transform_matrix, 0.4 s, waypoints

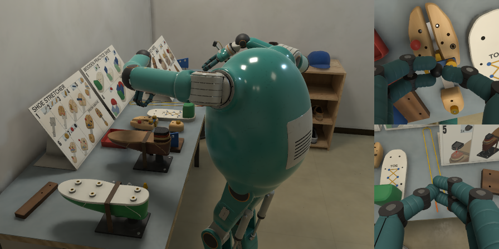R 470 -301 221, 66 39 -64, 51 -86 0, 0, tips 0 -5 145, 12 4 146, -12 4 146. L 544 58 108, -1 4 -100, 11 -99 -4, 5, tips 0 14 129, 12 -9 131, -12 -8 130. Base. Camera -641 1038 834, 60 -64 -48, -73 -68 0
right matrix: 0.554 0.506 0.661 0.470 0.325 -0.863 0.387 -0.301 0.766 0.001 -0.643 0.221; gripper: 0.000; thumb: 0.000 -0.005 0.145; index: 0.012 0.004 0.146; middle: -0.012 0.004 0.146
left matrix: 0.994 0.106 -0.011 0.544 0.107 -0.993 0.041 0.058 -0.006 -0.042 -0.999 0.108; gripper: 0.005; thumb: 0.000 0.014 0.129; index: 0.012 -0.009 0.131; middle: -0.012 -0.008 0.130
base: 0.000 0.000 0.000

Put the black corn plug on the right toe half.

right matrix: 0.554 0.507 0.661 0.470 0.325 -0.862 0.388 -0.301 0.767 0.000 -0.642 0.221; thumb: 0.000 -0.004 0.144; index: 0.012 0.001 0.145; middle: -0.012 0.003 0.146
left matrix: 0.998 -0.064 0.001 0.550 -0.064 -0.997 0.042 0.031 -0.002 -0.042 -0.999 0.061; gripper: 0.000; thumb: 0.000 0.012 0.128; index: 0.012 -0.005 0.129; middle: -0.012 -0.006 0.129
